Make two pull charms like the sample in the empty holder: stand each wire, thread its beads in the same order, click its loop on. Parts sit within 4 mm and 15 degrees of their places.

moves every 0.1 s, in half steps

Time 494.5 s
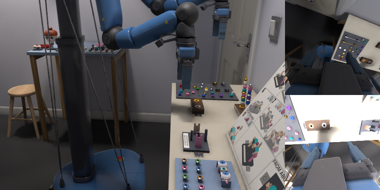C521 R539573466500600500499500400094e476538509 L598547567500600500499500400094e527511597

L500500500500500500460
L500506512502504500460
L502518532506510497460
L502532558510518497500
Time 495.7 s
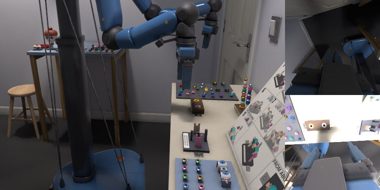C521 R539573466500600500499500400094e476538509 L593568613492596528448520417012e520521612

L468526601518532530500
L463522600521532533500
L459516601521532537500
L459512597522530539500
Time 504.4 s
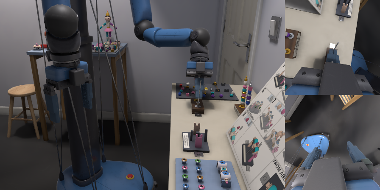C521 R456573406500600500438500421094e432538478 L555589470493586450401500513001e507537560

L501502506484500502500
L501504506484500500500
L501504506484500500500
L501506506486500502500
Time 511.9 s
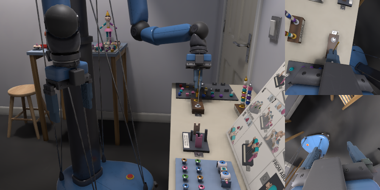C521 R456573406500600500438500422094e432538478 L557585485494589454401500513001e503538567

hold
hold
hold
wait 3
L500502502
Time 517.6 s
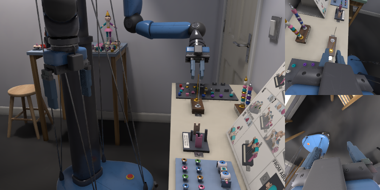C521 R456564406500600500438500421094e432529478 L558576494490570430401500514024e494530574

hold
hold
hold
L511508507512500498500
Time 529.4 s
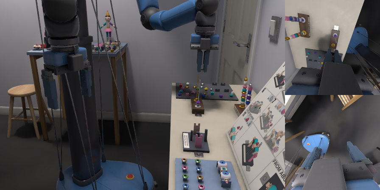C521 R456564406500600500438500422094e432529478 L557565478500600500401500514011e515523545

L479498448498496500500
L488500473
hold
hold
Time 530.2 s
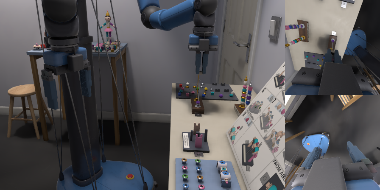C521 R456564406500600500438500422094e432529478 L555565473500600500401500513011e515521540

L500514500
L500516500
L500514500500500500500
L500516500
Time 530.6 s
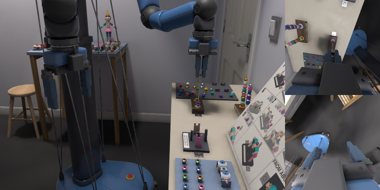C521 R456564406500600500438500422094e432529478 L555569473500600500401500513011e515522541

L500520500
L500534500
L500550500
L500566500
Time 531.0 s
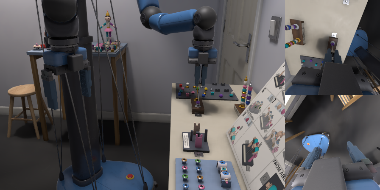C521 R456564406500600500438500422094e432529478 L555578472500600500401500513011e515522541

L500574502
L500562502
L500542500500500500510
L500520498
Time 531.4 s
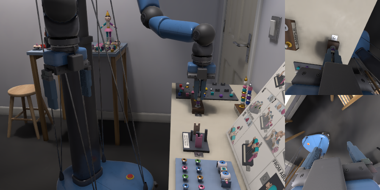C521 R456564406500600500438500422094e432529478 L555590473499600500401499513011e515522541

hold
hold
L498500502
hold
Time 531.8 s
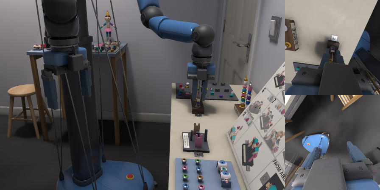C521 R456564406500600500438500422094e432529478 L555591473500600500401500513021e515521541

hold
L500498500
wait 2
L500478500
L500452500
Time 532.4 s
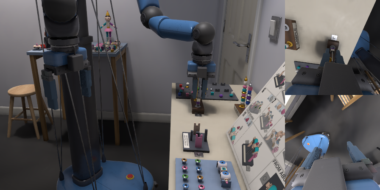C521 R456564406500600500438500422094e432529478 L555587473500600500401500513021e515522541

L500428500
L500416502
L503424510500494500500
L507442521500486500500
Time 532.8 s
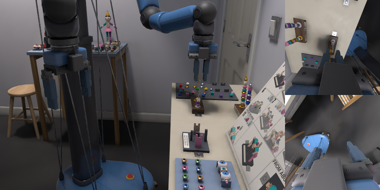C521 R456564406500600500438500422094e432529478 L556572473500600500401500512021e515522542

L516468544500474500500
L525488567500460500500
L531504578500450500500
L531514580500444500500
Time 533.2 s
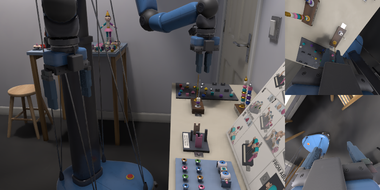C521 R456564406500600500438500421094e432529478 L561568486500600499401500483021e513525550

L526524573502444502500
L523536563502444502500
L522550554500442500500
L518560544500444498500
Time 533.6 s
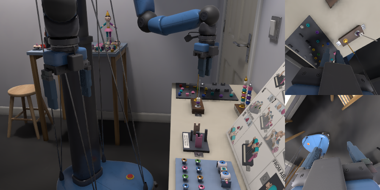C521 R456564406500600500438500422094e432529478 L567578502500600499421499438021e511527558

L513572533502446500500
L507576523502448500500
L504566514500464498500
L501550506500482498500
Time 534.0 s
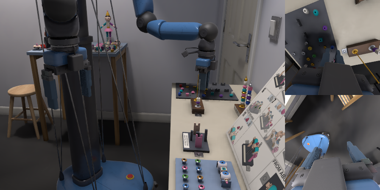C521 R456564406500600500438500422094e432529478 L568592506500600500444500417021e510528560

L500526502
L500506500500498500500
hold
hold
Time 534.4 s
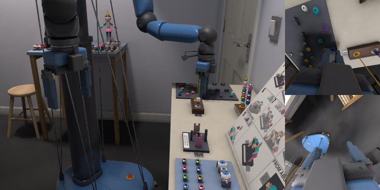C521 R456564406500600500438500422094e432529478 L568595506500600500446500416021e510528560

L500510500
L500522498
L502526498
L500522500
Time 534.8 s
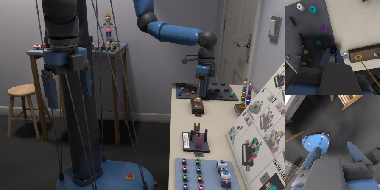C521 R456564406500600500438500422094e432529478 L568600506500600500446500416021e511528560

L500512500
L500504500
hold
L498500500498500500479
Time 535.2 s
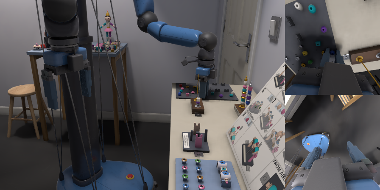C521 R456564406500600500438500422094e432529478 L568601506500600500446500416021e511528559

hold
hold
hold
hold
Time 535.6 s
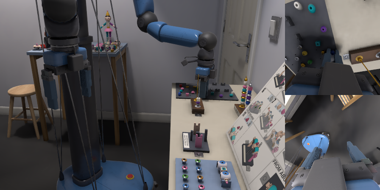C521 R456564406500600500438500422094e432529478 L568601506500600499446499416014e511528560

hold
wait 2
L500474500
L500446498
L497422494
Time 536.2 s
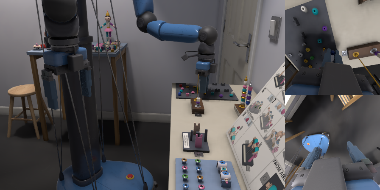C521 R456564406500600500438500422094e432529478 L568593506500600499446499416014e510528560

L494404487
L488400469
L481406452
L475426435
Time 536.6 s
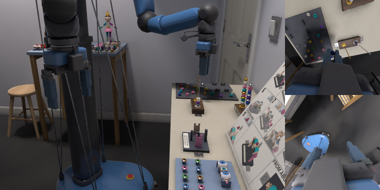C521 R456564406500600500438500422094e432529478 L565572498500600499446500416014e511527557

L468446418
L463470408502502500500
L461488407
L467498424
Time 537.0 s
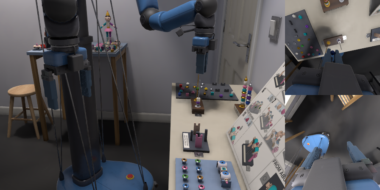C521 R456564406500600500438500422094e432529478 L558567480500600501446501416014e514523545

L476500447
L488500473
hold
hold
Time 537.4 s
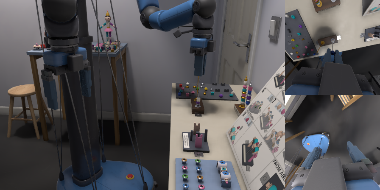C521 R456564406500600500438500421094e432529478 L555567473500600500446500416014e515522541

hold
hold
L500500498
L500504498
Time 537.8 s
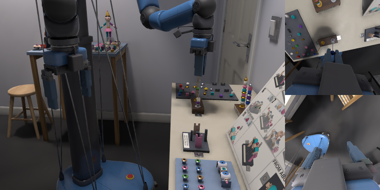C521 R456564406500600500438500422094e432529478 L555567473500600500446500416014e515522541

L500514500
L500522500
L500520500
L500524500
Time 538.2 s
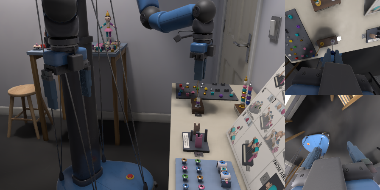C521 R456564406500600500438500422094e432529478 L555571473500600500446500416014e514522541

L500538502
L500552502
L500562500
L500558500
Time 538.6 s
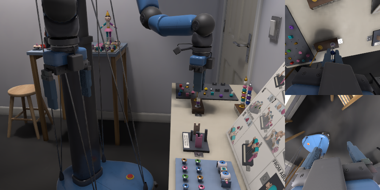C521 R456564406500600500438500422094e432529478 L555584473500600501446501416014e514522542

L500544500
L500526500498500500510
L498510500498500500508
hold
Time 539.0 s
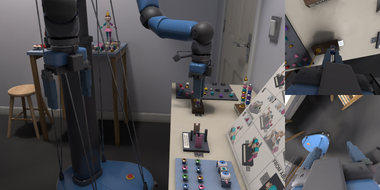C521 R456564406500600500438500422094e432529478 L555588473500600500446500416014e514522542

hold
hold
hold
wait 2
L500476500
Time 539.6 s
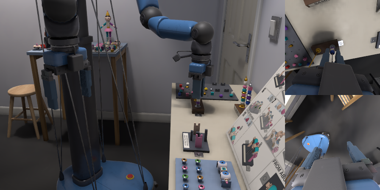C521 R456564406500600500438500422094e432529478 L555588473500600500446500416022e514522542

L500448500
L500424500
L500412502500498500504
L504426512
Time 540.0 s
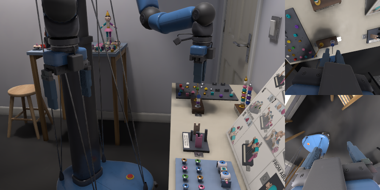C521 R456564406500600500438500422094e432529478 L555571473500600499446499416022e514522542

L508448527502496500500
L515476552502490502500
L524498573500486502500
L529514589500484500500
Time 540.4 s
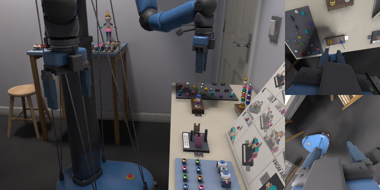C521 R456564406500600500438500421094e432529478 L559567486500600499453499412026e513524548

L530524597500482500500
L528532597502480500500
L527538593502482500500
L527544591500482500500
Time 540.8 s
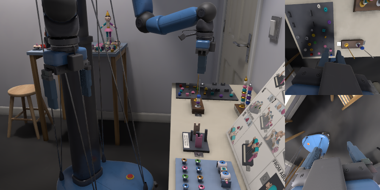C521 R456564406500600500438500422094e432529478 L564573505500600500464500407026e509528560

L527550589500482498500
L526552587502482498500
L526550587502482500500
L526548585502482500500
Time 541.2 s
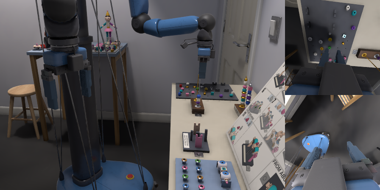C521 R456564406500600500438500422094e432529478 L570585524500600500478500402026e504530568

L523546578500484500500
L516544554500488500500
L510538529
L504520512502498498500
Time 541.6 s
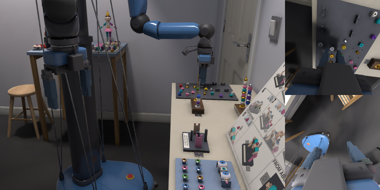C521 R456564406500600500438500422094e432529478 L574595537500600500487500401026e502530571

hold
L500500500
L500500500
L500502500
L500512500
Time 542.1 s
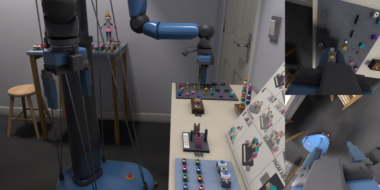C521 R456564406500600500438500422094e432529478 L574595537500600500487500401026e502530571

L500522500
L500526498
L500524498
L500512500
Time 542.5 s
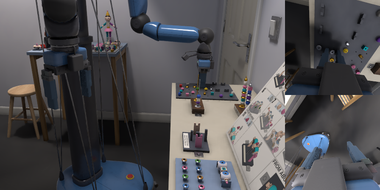C521 R456564406500600500438500422094e432529478 L574600537500600500487500401026e502530570

hold
L500500500
L500500500500500500474
hold
hold
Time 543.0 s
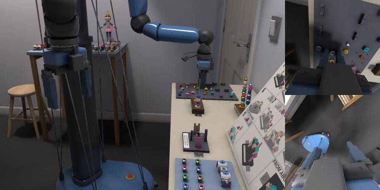C521 R456564406500600500438500422094e432529478 L574601537500600500487500401026e503530570

hold
hold
hold
hold
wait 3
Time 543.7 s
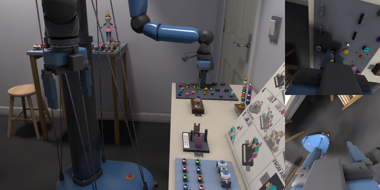C521 R456564406500600500438500422094e432529478 L574601537500600500487500401015e503530570

L500478498
L497458490
L490450469
L482450446
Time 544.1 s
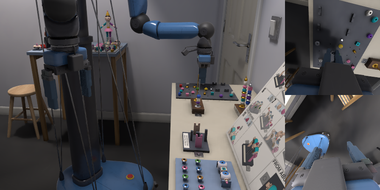C521 R456564406500600500438500422094e432529478 L573592532501600500487500401015e502530570

L480446426
L476444416
L474442413
L476440413
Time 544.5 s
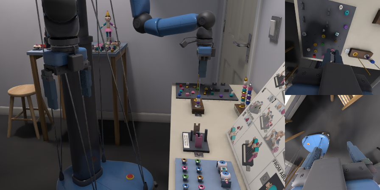C521 R456564406500600500438500422094e432529478 L567580514501600500487501401015e505529566

L474442413
L474444413
L473450409
L473460405
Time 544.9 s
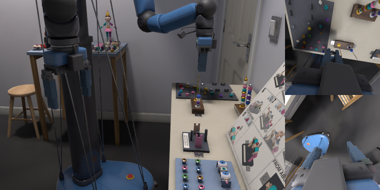C521 R456564406500600500438500422094e432529478 L562568494501600500487500401015e511527556

L472474403
L473486405
L477494420
L482498444
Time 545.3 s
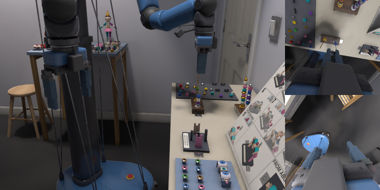C521 R456564405500600500438500422094e432529478 L556566475500600501487501401015e515522543

L490500471
hold
hold
hold
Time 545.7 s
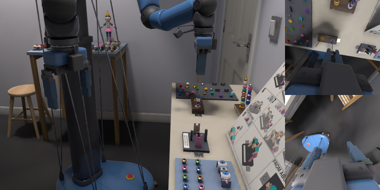C521 R456564406500600500438500422094e432529478 L555566473500600500487500401015e515521540

hold
hold
L500508500
L500516500
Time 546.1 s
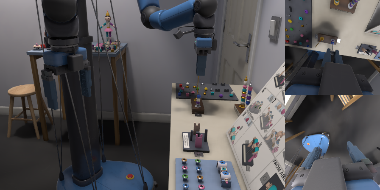C521 R456564406500600500438500422094e432529478 L555567473500600500487500401015e515521540

L500518500
L500518500
L500518500
L500520500
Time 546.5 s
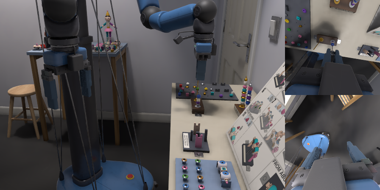C521 R456564406500600500438500422094e432529478 L555571473500600500487500401015e515522541

L500540500
L500560500
L500560500
L500548500498500500511
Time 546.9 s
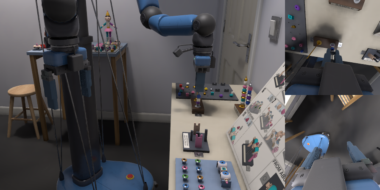C521 R456564406500600500438500422094e432529478 L555583472500600500487500401015e515522541

L498528502
hold
hold
L500498500
hold
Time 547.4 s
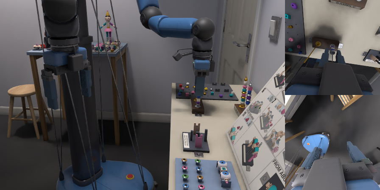C521 R456564406500600500438500422094e432529478 L555585473500600500487500401026e515522542

hold
L500476500
L500450500
L500432500
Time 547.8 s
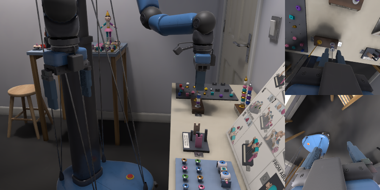C521 R456564406500600500438500422094e432529478 L555578473500600499487499401026e514522542

L503426504
L514444514
L528472528
L547502546
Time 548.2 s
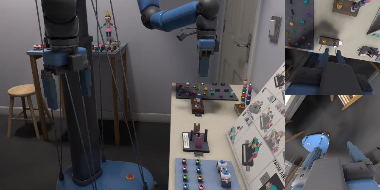C521 R456564406500600500438500422094e432529478 L558568476500600499487499401026e516522543

L561522558
L565540564
L565550564
L561556562502500500500
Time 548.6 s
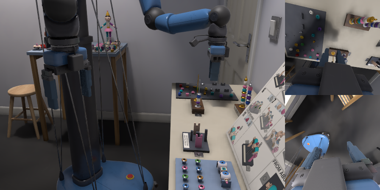C521 R456564406500600500438500422094e432529478 L572576489499600499487499401026e519523548

L559560558
L556560555
L552558551
L537550537
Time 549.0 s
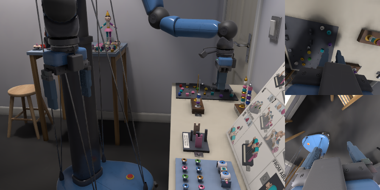C521 R456564406500600500438500422094e432529478 L585590502499600500487500401026e523523551

L521540519
L507522507
L500506502
hold
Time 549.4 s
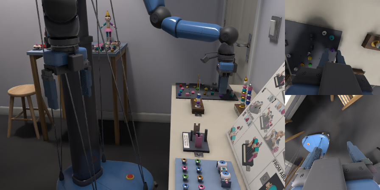C521 R456564406500600500438500422094e432529478 L587595504500600500487500401026e525522551

hold
L500512500
L500522500
L500526500
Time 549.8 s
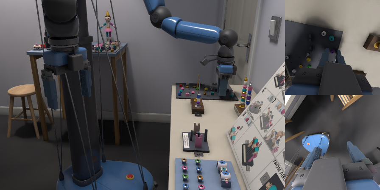C521 R456564406500600500438500422094e432529478 L587598504500600500487500401026e525522551

L500522500
L498512500
hold
hold
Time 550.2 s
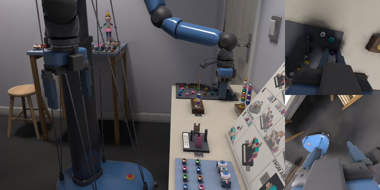C521 R456564406500600500438500422094e432529478 L587601504500600500487500401026e526522551

L500500500500502500474
hold
hold
hold
